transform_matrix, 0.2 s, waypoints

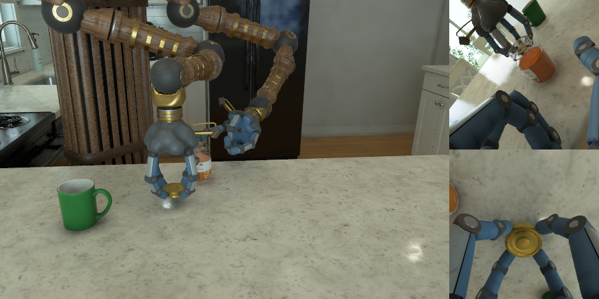R 562 -266 41, -1 0 -100, 2 -100 0, 52, tips 0 -38 178, 37 0 178, 1 34 178, -35 0 178. L 515 -14 68, 22 -95 -23, -97 -23 5, 119, tips 0 106 179, -25 0 110, 0 -32 179, 17 0 147. Camera 1245 -858 468, -61 71 -34, 76 65 0
right matrix: 1.000 0.025 -0.010 0.562 0.025 -1.000 0.003 -0.266 -0.010 -0.003 -1.000 0.041; gripper: 0.052; thumb: 0.000 -0.038 0.178; index: 0.037 0.000 0.178; middle: 0.001 0.034 0.178; ring: -0.035 0.000 0.178
left matrix: 0.097 -0.971 0.217 0.515 -0.212 -0.233 -0.949 -0.014 0.972 0.046 -0.228 0.068; gripper: 0.119; thumb: 0.000 0.106 0.179; index: -0.025 0.000 0.110; middle: 0.000 -0.032 0.179; ring: 0.017 0.000 0.147

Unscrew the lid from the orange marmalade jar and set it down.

right matrix: 1.000 0.027 -0.002 0.562 0.027 -1.000 0.000 -0.266 -0.002 0.000 -1.000 0.017; gripper: 0.038; thumb: 0.001 -0.006 0.160; index: -0.009 -0.007 0.149; middle: 0.000 -0.006 0.154; ring: 0.006 -0.002 0.154
left matrix: 0.084 -0.974 0.209 0.511 -0.213 -0.223 -0.951 0.008 0.973 0.036 -0.226 0.080; gripper: 0.118; index: -0.026 0.000 0.113; middle: 0.002 -0.032 0.179; ring: 0.022 -0.001 0.141
